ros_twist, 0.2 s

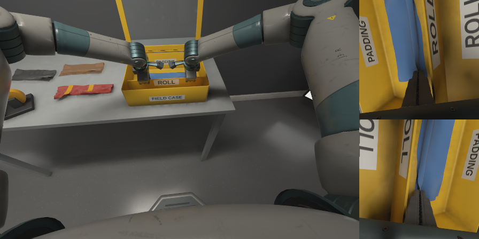R 766 -113 877, 50 -1 -86, 86 -1 50, 3. L 770 103 879, 50 -1 -86, -86 1 -50, 2. Base. Head -6 54. Camera 129 -7 1386, 58 -6 -82, -10 -100 0

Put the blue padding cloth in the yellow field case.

right_twist: {linear: {x: 0.002, y: 0.000, z: 0.002}, angular: {x: 0.00, y: 0.00, z: 0.00}}
right_gripper: {position: 0.002}
left_twist: {linear: {x: 0.003, y: 0.001, z: 0.001}, angular: {x: 0.00, y: 0.00, z: 0.00}}
left_gripper: {position: 0.000}
cmd_vel: {linear: {x: 0.000, y: 0.000}, angular: {z: 0.00}}
head: {pan: 0.00, tilt: 0.00}
